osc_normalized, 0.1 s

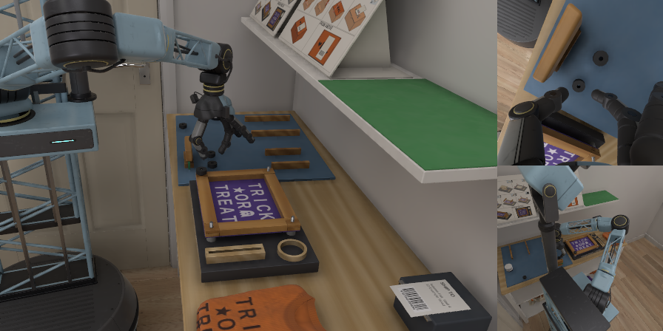R 172 558 69, 0 0 -100, -36 93 0, 41, tips 0 -33 176, 30 125 157, 0 31 178, -30 125 157. Base. Camera 1329 225 621, -83 32 -45, 34 94 4

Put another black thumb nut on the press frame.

[0.002, -0.002, -0.030, 0.000, 0.000, 0.000, 0.46, 0.000, 0.000, 0.000, 0.000, 0.000, 0.000, 0.000, 0.000, 0.000, 0.000, 0.000, 0.000, 0.000, 0.000, 0.000]
